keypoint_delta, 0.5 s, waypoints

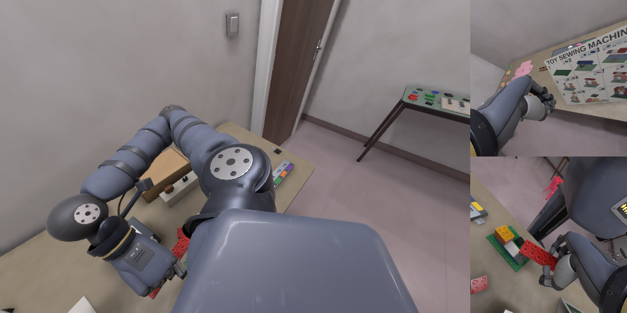R -155 449 74, 0 100 0, 89 0 -46, 16, tips 17 25 107, 17 67 108, 6 46 63, -11 43 56, -22 42 51. L -389 282 -395, 0 100 0, 99 0 -12, 0, tips 15 -41 124, 23 -50 125, 6 -49 125, -10 -41 60, -22 -40 55. Base. Head -83 46. Camera 602, 0 72 70, 100 0 0

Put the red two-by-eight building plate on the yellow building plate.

R501500500514500494486500508t501510496i502490496m500499501r500500500l501500501 L500499501t500497499i500502499m500501499r500500499l501500499 B500500350
